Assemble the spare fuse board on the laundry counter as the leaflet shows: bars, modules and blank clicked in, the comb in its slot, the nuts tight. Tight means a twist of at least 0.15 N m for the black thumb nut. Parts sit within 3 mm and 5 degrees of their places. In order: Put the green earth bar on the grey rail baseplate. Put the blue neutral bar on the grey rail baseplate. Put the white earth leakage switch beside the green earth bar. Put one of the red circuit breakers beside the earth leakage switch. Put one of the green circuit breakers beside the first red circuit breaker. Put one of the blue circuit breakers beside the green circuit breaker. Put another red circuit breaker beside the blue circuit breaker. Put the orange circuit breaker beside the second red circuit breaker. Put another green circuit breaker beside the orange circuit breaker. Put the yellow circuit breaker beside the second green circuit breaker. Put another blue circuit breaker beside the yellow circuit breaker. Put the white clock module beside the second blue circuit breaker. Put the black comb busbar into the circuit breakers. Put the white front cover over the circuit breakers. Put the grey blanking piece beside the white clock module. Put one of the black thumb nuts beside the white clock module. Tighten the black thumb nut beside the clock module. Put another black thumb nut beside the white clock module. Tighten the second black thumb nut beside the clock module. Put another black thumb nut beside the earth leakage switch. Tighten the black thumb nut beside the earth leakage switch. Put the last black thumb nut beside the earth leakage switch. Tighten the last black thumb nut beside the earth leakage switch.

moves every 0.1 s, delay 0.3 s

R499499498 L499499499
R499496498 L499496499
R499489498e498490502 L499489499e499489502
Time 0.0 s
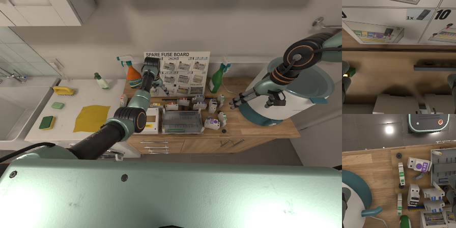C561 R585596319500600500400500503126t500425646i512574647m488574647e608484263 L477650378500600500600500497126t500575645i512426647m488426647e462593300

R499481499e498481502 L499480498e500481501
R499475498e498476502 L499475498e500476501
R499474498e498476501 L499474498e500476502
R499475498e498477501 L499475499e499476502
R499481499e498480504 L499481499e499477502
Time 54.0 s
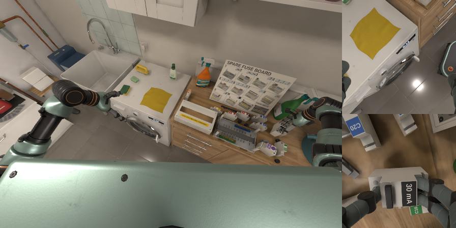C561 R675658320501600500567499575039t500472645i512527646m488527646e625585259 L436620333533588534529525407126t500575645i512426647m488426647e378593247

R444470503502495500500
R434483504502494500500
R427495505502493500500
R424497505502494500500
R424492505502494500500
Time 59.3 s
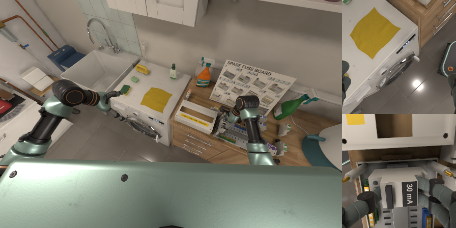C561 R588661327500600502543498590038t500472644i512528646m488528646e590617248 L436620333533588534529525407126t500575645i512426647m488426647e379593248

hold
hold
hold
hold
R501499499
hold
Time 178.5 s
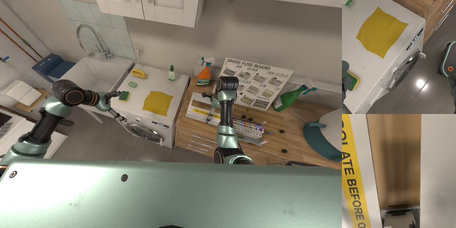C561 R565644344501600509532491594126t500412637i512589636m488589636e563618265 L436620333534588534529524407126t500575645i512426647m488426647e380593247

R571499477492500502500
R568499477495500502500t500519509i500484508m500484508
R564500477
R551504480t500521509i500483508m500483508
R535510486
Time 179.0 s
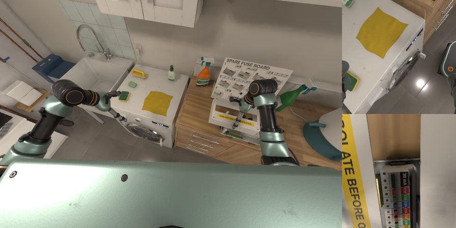C561 R600643332501600501532499595126t500412637i512588636m488589636e603608256 L436620333533588534529525407126t500575645i512426647m488426647e379594247

R519511492t500523510i500482508m500482508
Rt500523510i500481508m500481508
R500499500t500524510i500480509m500480509
hold
Rt500526511i500479509m500479509
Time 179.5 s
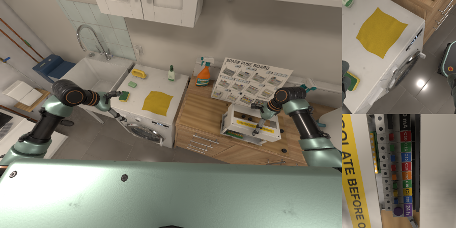C561 R623647325499600499532501595126t500413637i512588637m488589637e622593246 L436620333533588534529525408126t500575645i512426647m488426647e379594248

hold
Rt500528511i500477509m500478509
R499498498
Rt500530511i500476509m500477509
hold
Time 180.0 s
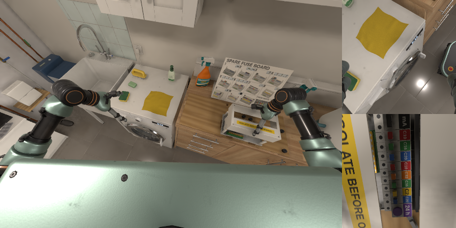C561 R624647324499600499532501595126t500412637i512588637m488588637e623593245 L436620333533588534529525407126t500575645i512426647m488426647e379594248

Rt500532511i500475510m500475510
hold
R499499498
R499502499
R498507500501500499500
R498516500
R498524499501500499500
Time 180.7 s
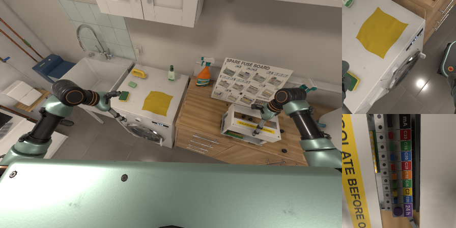C561 R623647324500600499532501595126t500413637i512588637m488588637e623593245 L436620333533588534529525407126t500575645i512426647m488426647e379594248

R499528499i500474510
R499526499
R499518499
R500509499
R500503499
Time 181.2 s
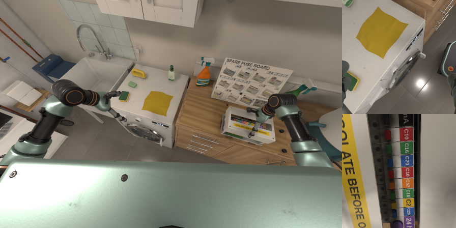C561 R623657325501600500532500595126t500413637i512588637m488588637e618599245 L436620333533588534529525407126t500575645i512426647m488426647e379594248

hold
hold
hold
hold
hold
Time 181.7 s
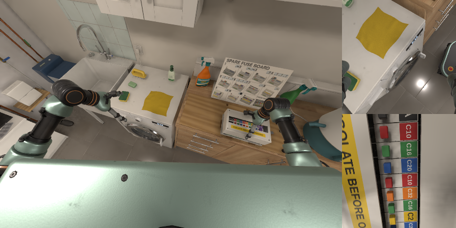C561 R623663325501600500532499595126t500413637i512588637m488588637e615602245 L436620333533588534529525407126t500575645i512426647m488426647e379594248

hold
R500498500t500531511i500473510m500474510
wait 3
R499500498
R499503498
R500507498
R500509498
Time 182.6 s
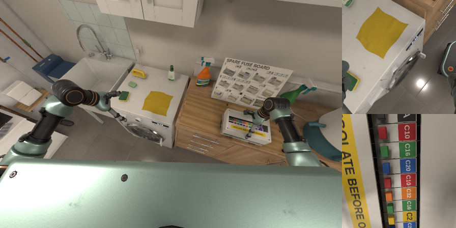C561 R623663325501600500532499595126t500413637i512587637m488588637e615602245 L436620333533588534529525407126t500575645i512426647m488426647e379594248

R500508499
R499506499
hold
R500500499
hold
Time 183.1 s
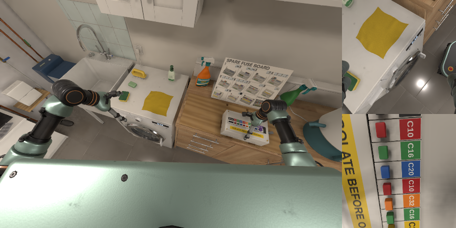C561 R623667325501600500532499595126t500413637i512587637m488588637e613603245 L436620333533588534529525407126t500575645i512426647m488426647e379594248

R500499499
R500500499t500523510i500480509m500481509
Rt500507504i500493504m500494504
Rt500499500i500501500m500501500
Rt500498498i500502499m500502499
Rt500498498i500503499m500503499
Rt500497497i500504498m500504498
Rt500494495i500507496m500506496
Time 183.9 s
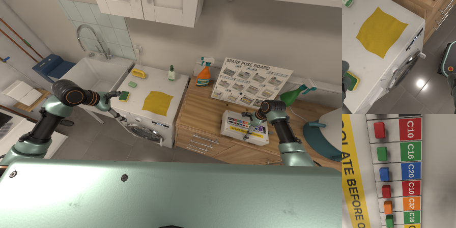C561 R623668325501600500532499595126t500410636i512589636m488589636e613604246 L436620333533588534529525407126t500575645i512426647m488426647e379594248

Ri500505497m500504497
Rt500496497m500503498
hold
R500497499
R500489499
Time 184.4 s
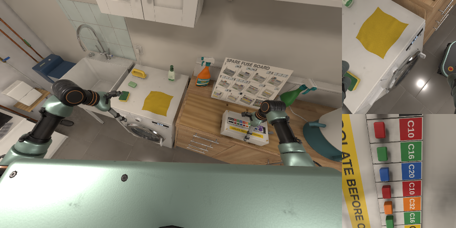C561 R623668325501600500532499595126t500404631i512596632m488596633e612604246 L436620333533588534529525407126t500575645i512426647m488426647e379594248

R500479499
R500475499
R500476498m500501500
R499484499500500500500
hold
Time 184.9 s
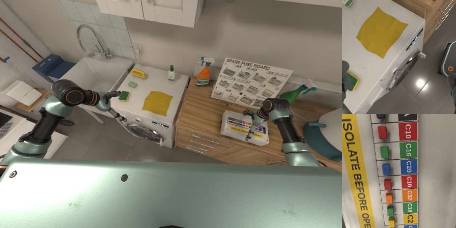C561 R623663325501600501532499595126t500403629i512597632m488597632e614602245 L436620333533588534529525407126t500575645i512426647m488426647e379594248

hold
R500499499
Rt500503503i500495503m500497501
R500495498t500511509i500487508m500489506
R501492498t500511509i500488508m500489507
R503493498500499500500t500512509i500490507m500489507
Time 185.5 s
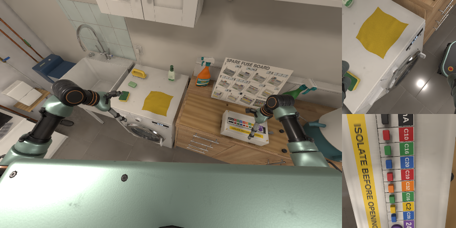C561 R623658325501600500532499595126t500403629i512597632m488598632e617599245 L436620333533588534529525407126t500575645i512426647m488426647e379594248

R506497499500498500500t500512508i500488508m500487509
R510499498500497500500t500512507i500488507m500488508
R514499497500496500500t500511504i500487504m500488505
R517499496500496500500t500509502i500487502m500486503
R518499496500496500500i500488500m500488501
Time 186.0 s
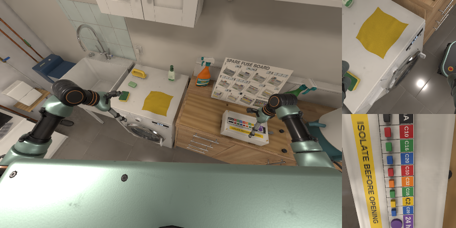C561 R624656325501600500531499595126t500417641i512582642m488583641e619598245 L436620333533588534529525407126t500575645i512426647m488426647e379594248

R518499496500495500500t500503500i500488500m500488500
R518499496500495500500t500503500i500489500m500489500
R518499496500495500500t500509500i500488500m500489500
R517499496500496500500t500510500i500488500m500489500
R517499496500496500500t500510500i500488500m500489500
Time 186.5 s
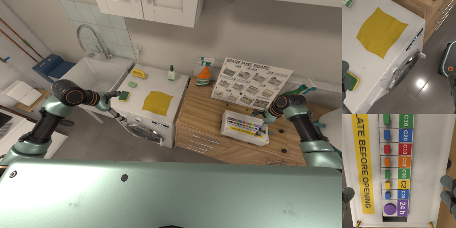C561 R633656323501600500524500597115t500430646i512561647m488563647e623593244 L436620333533588534529525407126t500575645i512426647m488426647e379594248

R518498497501495500500t500509500i500488500m500489500
R517498497501495500500t500509500i500488500m500488500
R518499496500495500500t500509500i500488500m500488500
R518499496500495500500t500510500i500488500m500488500
R517499496500496500500t500510500i500488500m500488500
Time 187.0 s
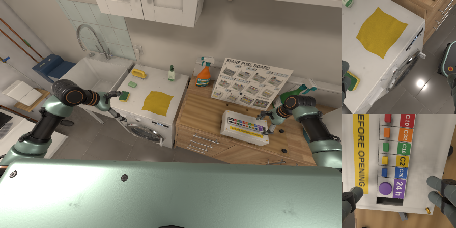C561 R642656322500600500515500599084t500444646i512543647m488546647e626589244 L436620333533588534529525407126t500575645i512426647m488426647e379594248

R517499496500496500500t500510500i500489500m500488500
R517499496500495500500t500510500i500495500m500489500
R518499496500495499500t500512500i500496500m500494500
R518499497500495499500t500512500m500496500
R517499497500496500500t500513500
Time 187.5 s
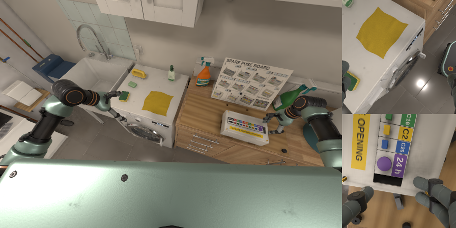C561 R651656320500600500507500600051t500459646i512525647m488528647e627587245 L436620333533588534529525407126t500575645i512426647m488426647e379594248

R517499496500496500500t500508497i500493498m500493498
R517499496500495500500t500504499i500499500m500499500
R517500496500495500500t500502500m500501500
R516506497500496500500
R514513496500496499500
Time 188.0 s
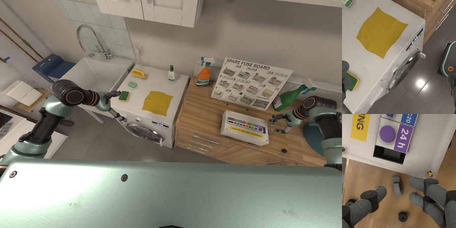C561 R661656319500600500499500600027t500476645i512520646m488520646e628585247 L436620333533588534529525407126t500575645i512426647m488426647e379594248

R510518497500497499500i500501500
R506518498
R502512499500499500500
hold
hold
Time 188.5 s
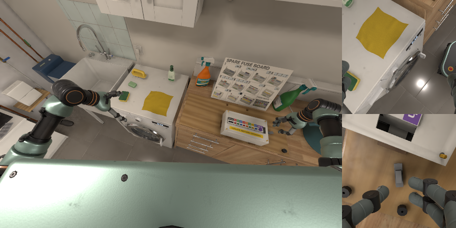C561 R669661318500600500491500600026t500478645i512520647m488521647e626587252 L436620333533588534529525407126t500575645i512426647m488426647e379594248

hold
R500505498
R500513498
R500522499501501499500
R500526500
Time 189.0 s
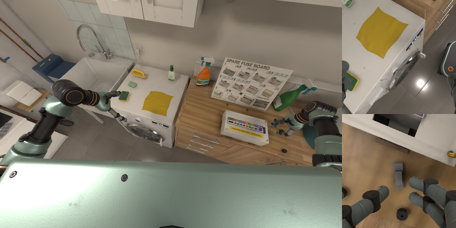C561 R669664318500600500490500600026t500478645i512521647m488521647e624588255 L436620333533588534529525407126t500575645i512426647m488426647e379594248

R499522499
R499513499
R499505499
hold
hold
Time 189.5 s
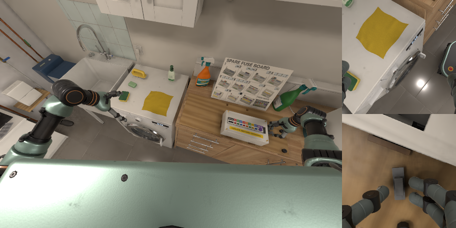C561 R670675318500600500491500600026t500478645i512521647m488521647e621591259 L436620333533588534529525407126t500575645i512426647m488426647e379594248

Rt500504500i500496500m500496500
Rt500505500i500495500m500495500
Rt500505500i500495500m500495500
Rt500505500i500495500m500495500
Rt500505500i500495500m500495500
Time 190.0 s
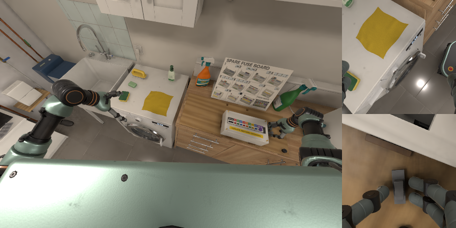C561 R670676318501600500491500600024t500479645i512520647m488520647e620592260 L436620333533588534529525407126t500575645i512426647m488426647e379594248

Rt500505500i500495500m500495500
Rt500505500i500495500m500495500
Rt500502499i500498499m500498499
Rt500507496i500495497m500495497
Rt500512494i500491496m500491496
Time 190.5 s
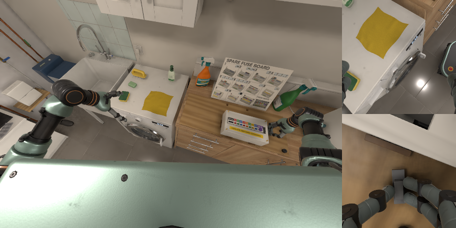C561 R670676318501600500491500600010t500486646i512513647m488513647e620592260 L436620333533588534529525407126t500575645i512426647m488426647e379594248

R499498499t500513494i500490496m500491496
R499490499500502500500m500491496
R498478498500507500500
R494463498500518500500
R488452498500529500500
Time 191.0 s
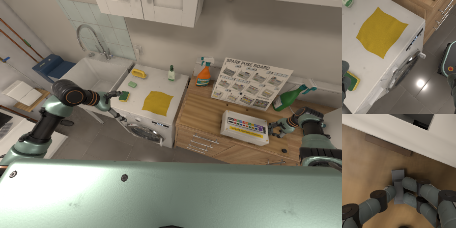C561 R669676318501600500491500600007t500488645i512512646m488512646e620592260 L436620333533588534529525407126t500575645i512426647m488426647e379594248

R484455497500537500500
R482464497500543499500
R481476498500547500500
R481487498501549500500
R481495498501550499500
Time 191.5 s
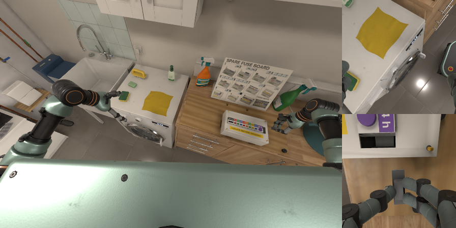C561 R665657318502600500536499593007t500488645i512512646m488512646e628586248 L436620333533588534529525407126t500575645i512426647m488426647e379594248

R481498497501549499500
R481498497501549499500
R481499497502550499500
R482500498502548499500
R486502498501537499500
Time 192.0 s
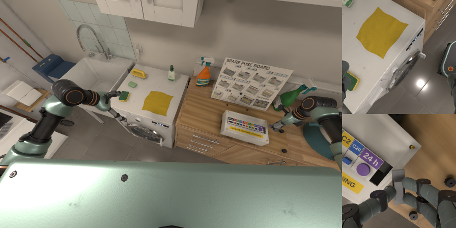C561 R655652317504600499594497533007t500488645i512512646m488512646e631581242 L436620333533588534529525407126t500575645i512426647m488426647e379594248

R491505498501524499500
R495505499501512500500
hold
R499499499500501500500
hold
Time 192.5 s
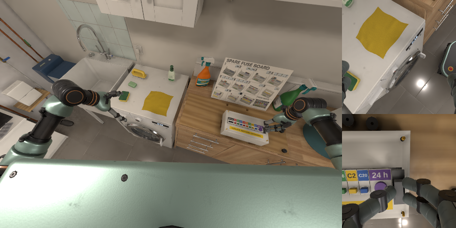C561 R648654316505600498595494470007t500488645i512512646m488512646e631582240 L436620333533588534529525407126t500575645i512426647m488426647e379594248

hold
R500503499501499503500
R501506498502499506500
R501509498502499506500
R501509498501500505500
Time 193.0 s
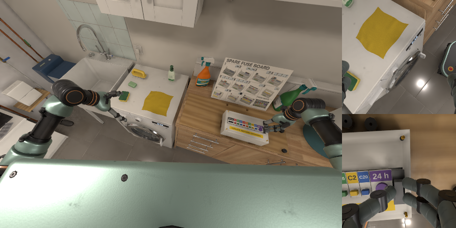C561 R648654316505600498595495468007t500488645i512512646m488512646e630583240 L436620333533588534529525407126t500575645i512426647m488426647e379594248

R500508499501500503500
R500505499
hold
hold
hold
